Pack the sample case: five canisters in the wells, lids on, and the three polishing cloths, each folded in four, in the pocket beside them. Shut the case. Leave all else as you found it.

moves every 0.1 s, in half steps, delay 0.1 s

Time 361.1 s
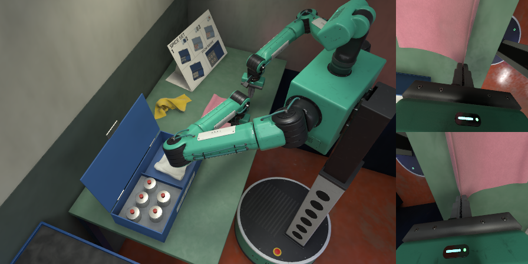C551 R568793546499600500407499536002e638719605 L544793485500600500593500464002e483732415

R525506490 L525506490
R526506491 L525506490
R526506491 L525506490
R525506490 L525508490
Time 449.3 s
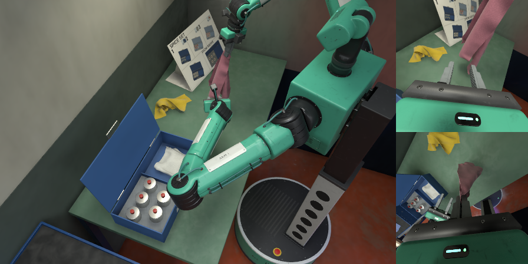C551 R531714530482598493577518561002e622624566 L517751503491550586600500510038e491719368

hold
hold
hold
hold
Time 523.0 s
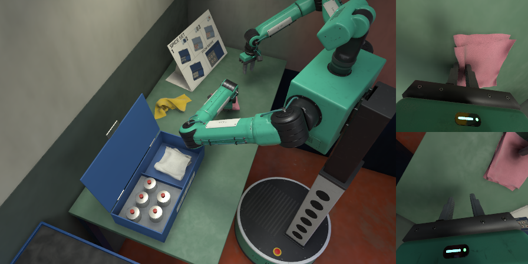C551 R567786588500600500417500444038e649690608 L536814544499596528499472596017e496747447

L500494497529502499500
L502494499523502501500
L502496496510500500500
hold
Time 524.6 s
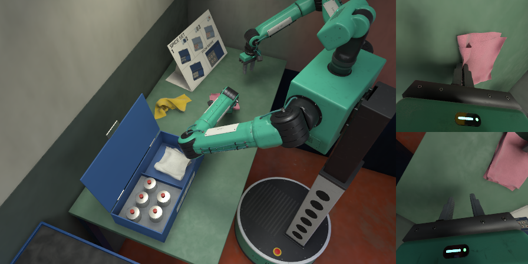C551 R567786588500600500417500444038e649690608 L536812544499589546499454589003e495751437

hold
hold
L499496498497500500500
L500490500493500500500
L500484503490500500500e495480528
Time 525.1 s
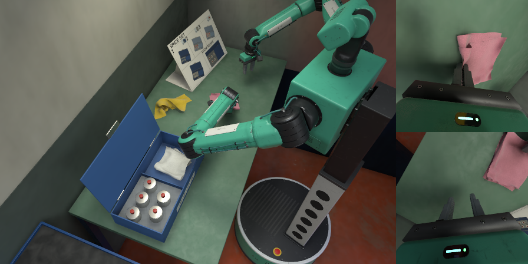C551 R567786588500600500417500444038e649690608 L536812544499589546499454589003e495751437

L501478504486500500500
L502474506484500502500
L502472506483500500500
L500470510484500499500
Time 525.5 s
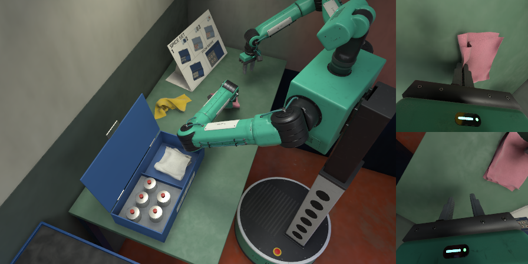C551 R567786588500600500417500444038e649690608 L536809546499592538499462592003e494746444

L500466514484500499500
L500464514483500500500
L500462514481500501500
L499462516483500500500
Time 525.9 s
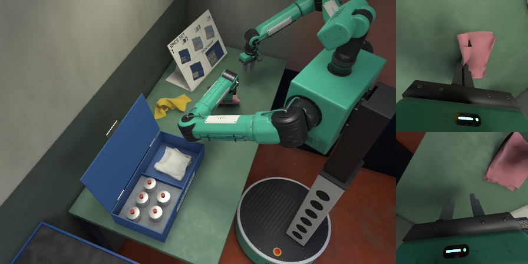C551 R567786588500600500417500444038e649690608 L536802549500597525499475597003e495741452

L500462517483500500500
L500462514484500502500
L500460510486500500500
L494462499488504501500
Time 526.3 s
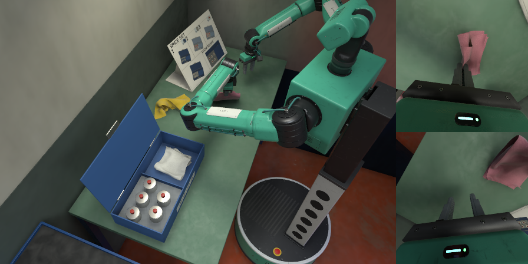C551 R567786589500600500417500444038e649690608 L536794553500599512499488599003e497735462

L490460490491508501500
L487458482493510500500
L485458479494512499500
L485460476496514501500
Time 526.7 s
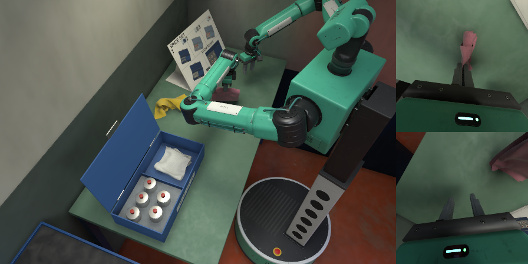C551 R567786588500600500417500444038e649690608 L534785552500600505504495600003e496730464

L487460475496512501500
L485460476496512501500
L487460478496512501500
L489466481497510500500
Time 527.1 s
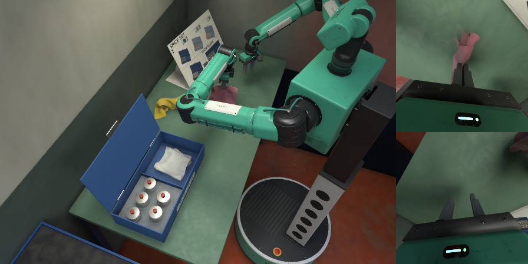C551 R567786588500600500417500444038e649690608 L531777547500600502514498599003e493725462

L492476486497506500500
L496488491
L499494496500502500500
hold
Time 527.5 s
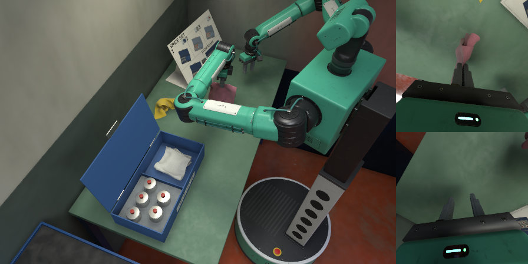C551 R567786588500600500417500444038e649690608 L529771545500600500519500598003e491722460

hold
hold
hold
hold
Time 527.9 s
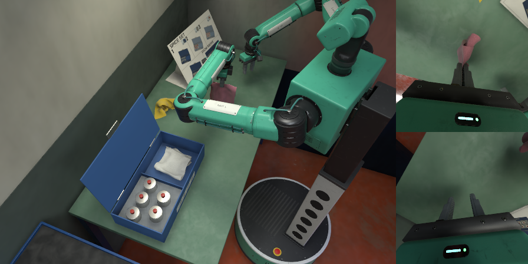C551 R567786588500600500417500444038e649690608 L529771545500600500519500598003e491722460

hold
hold
hold
hold
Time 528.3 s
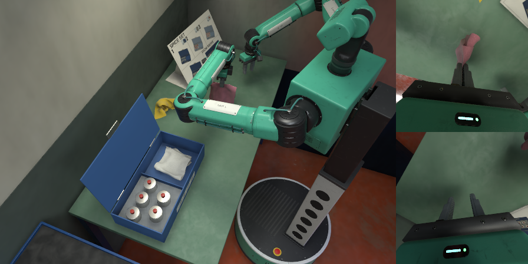C551 R567786588500600500417500444038e649690608 L529771545500600500519500598003e491722460

hold
hold
hold
hold
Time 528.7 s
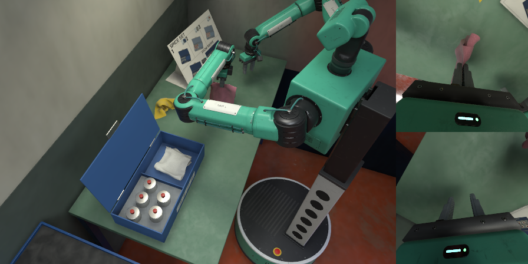C551 R567786588500600500417500444038e649690608 L529771545500600500519500598003e491722460

hold
hold
hold
hold
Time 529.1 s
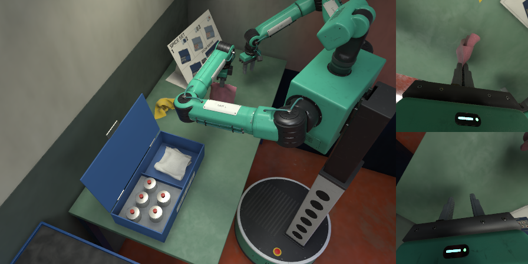C551 R567786588500600500417500444038e649690608 L529771545500600500519500598003e491722460

hold
hold
hold
hold
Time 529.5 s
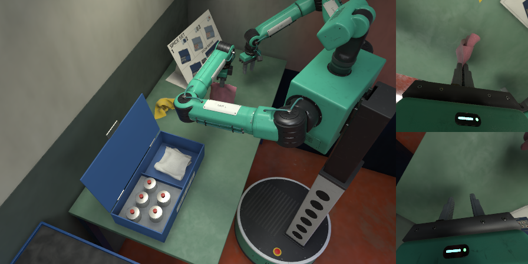C551 R567786588500600500417500444038e649690608 L529771545500600500519500598003e491722460

hold
hold
hold
L498496494500504500500
L496490491500510500500
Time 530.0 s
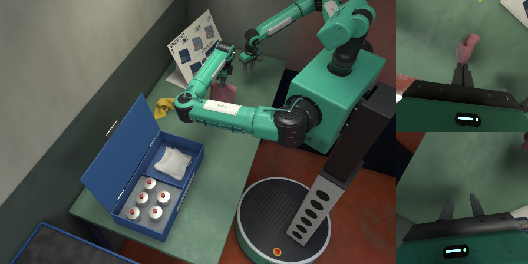C551 R567786588500600500417500444038e649690608 L529771545500600500519500598003e491722460

L494484487500516500500
L490478483500524500500
L485472479500530500500
L484468477500534500500
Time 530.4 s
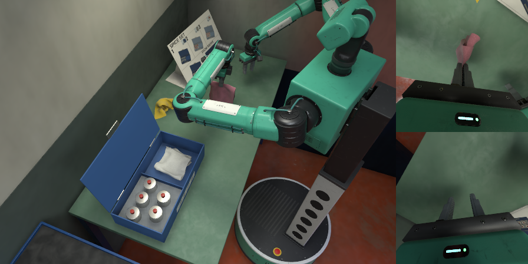C551 R567786588500600500417500444038e649690608 L528769543500600500528500596003e490720458

L485466476499536498500
L484468474499538498500
L483468476500538500500
L481468474500536500500
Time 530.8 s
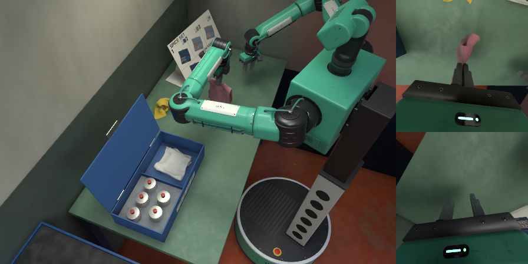C551 R567786588500600500417500444038e649690608 L524762538500600500556500583003e486715453

L482472471500536500500
L480478468500536500500
L477482465500536500500
L476486463500536500500
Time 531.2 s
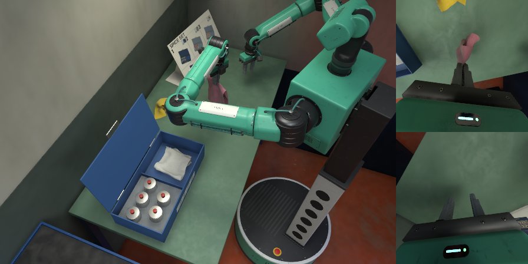C551 R567786588500600500417500444038e649690608 L520757533500600500574500567003e483712447

L477488460500538500500
L477488460499536498500
L476488463499536498500
L475488461500536500500
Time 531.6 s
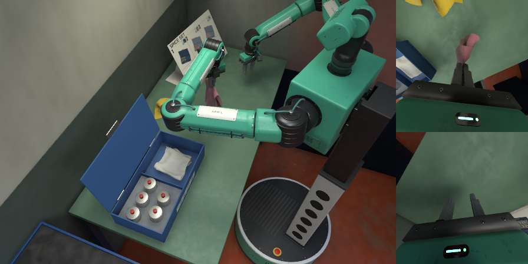C551 R567786588500600500417500444038e649690608 L514754524500600500591500541003e481710439

L477488460500536500500
L477488460500536500500
L476488463500536500500
L476488463500536500500e494488460
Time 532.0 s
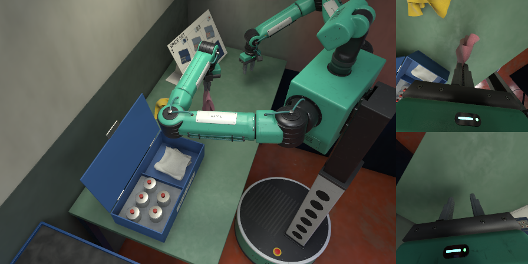C551 R567786588500600500417500444038e649690608 L510752517500600500598500518003e479708429

L477490460500538500500e494484457
L477490460500536500500e497490461
L475492459500536500500
L475494459500534500500
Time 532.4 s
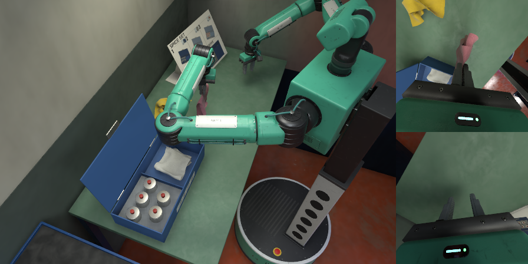C551 R567786588500600500417500444038e649690608 L503749508500600500599500487003e477705420

L486496473499520498500
hold
L502498499
hold
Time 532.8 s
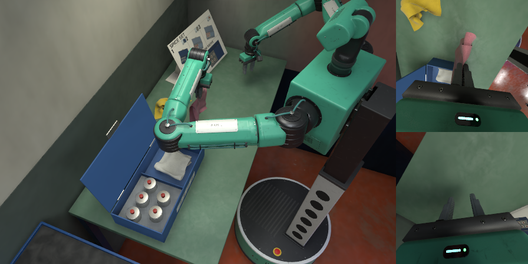C551 R567786588500600500417500444038e649690608 L500749503500600500596500471003e477705413

L503498498501500502500
hold
L500498493500504500500
L488498476500518500500
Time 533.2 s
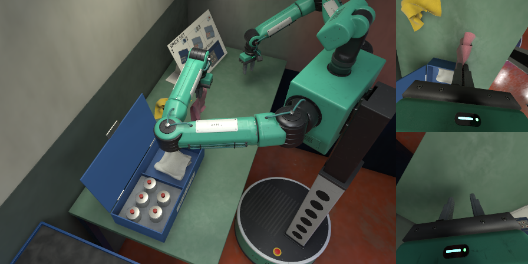C551 R567786588500600500417500444038e649690608 L500749503500600500596500471003e477705413

L477498460500532500500
L473498451500536500500
L473498448500536500500
L474498450500536500500
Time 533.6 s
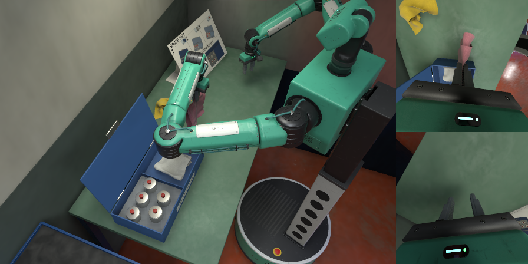C551 R567786588500600500417500444038e649690608 L496749496500600500588500453003e478705405

L474500450499536498500
L474500452499536498500
L474498452500536500500
L474496452500538500500
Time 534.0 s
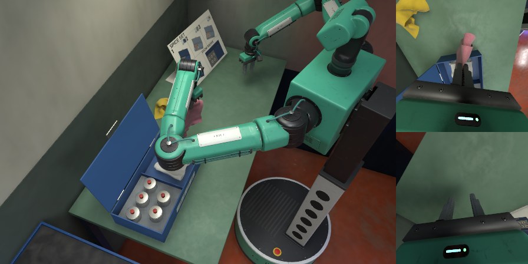C551 R567786588500600500417500444038e649690608 L489749485500600500572500431003e480705393

L474496450500538500500
L474498450500536500500
L472500451498536501500
L474502452498536501500
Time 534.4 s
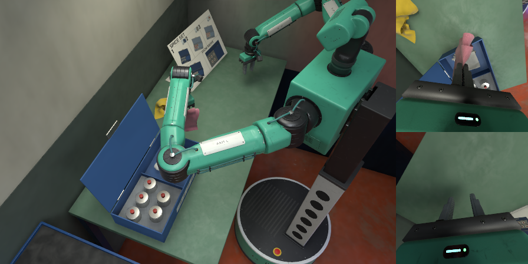C551 R567786588500600500417500444038e649690608 L483749474500600500550500413003e483704382

L476506453500536500500
L476512453500536500500
L478516452500536500500
L478516452500534500500
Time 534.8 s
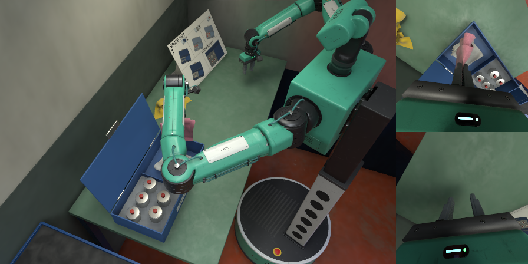C551 R567786588500600500417500444038e649690608 L477750464500600500524500403003e487703372

L479518453500534500500
L479520453500536500500
L478520452500536500500
L478520452500534500500
